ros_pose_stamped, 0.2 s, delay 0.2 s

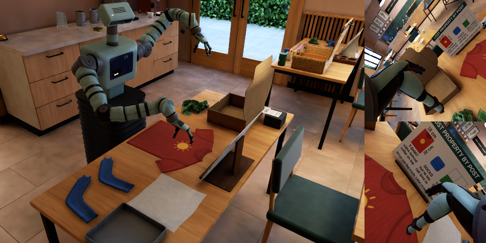R 619 -119 143, 0 0 -100, 98 18 0, 81, tips 13 -10 103, 18 89 104, 3 90 105. L 435 337 448, 0 0 -100, -100 0 0, 81, tips 13 10 103, 18 -89 104, 3 -90 105. Base. Camera 1304 -1161 968, -48 72 -50, 83 56 2
right_pose: {position: {x: 0.6190, y: -0.1188, z: 0.1425}, orientation: {x: -0.642, y: -0.767, z: 0.001, w: 0.001}}
right_gripper: {position: 0.0806}
right_thumb: {thumb_x: 0.0127, thumb_y: -0.0105, thumb_z: 0.1033}
right_index: {index_x: 0.0178, index_y: 0.0891, index_z: 0.1042}
right_middle: {middle_x: 0.0034, middle_y: 0.0897, middle_z: 0.1052}
left_pose: {position: {x: 0.4354, y: 0.3367, z: 0.4476}, orientation: {x: -0.707, y: 0.707, z: 0.001, w: 0.001}}
left_gripper: {position: 0.0806}
left_thumb: {thumb_x: 0.0127, thumb_y: 0.0104, thumb_z: 0.1033}
left_index: {index_x: 0.0178, index_y: -0.0891, index_z: 0.1042}
left_middle: {middle_x: 0.0035, middle_y: -0.0896, middle_z: 0.1052}
base: {forward: 0.0000, left: 0.0000, turn_left: 0.000}

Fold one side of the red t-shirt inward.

right_pose: {position: {x: 0.6190, y: -0.1190, z: 0.1425}, orientation: {x: -0.642, y: -0.767, z: 0.001, w: 0.001}}
right_thumb: {thumb_x: 0.0126, thumb_y: -0.0103, thumb_z: 0.1033}
right_index: {index_x: 0.0178, index_y: 0.0890, index_z: 0.1043}
right_middle: {middle_x: 0.0034, middle_y: 0.0896, middle_z: 0.1053}
left_pose: {position: {x: 0.4525, y: 0.3767, z: 0.4411}, orientation: {x: -0.726, y: 0.685, z: -0.049, w: -0.003}}
base: {forward: 0.0001, left: 0.0001, turn_left: -0.001}
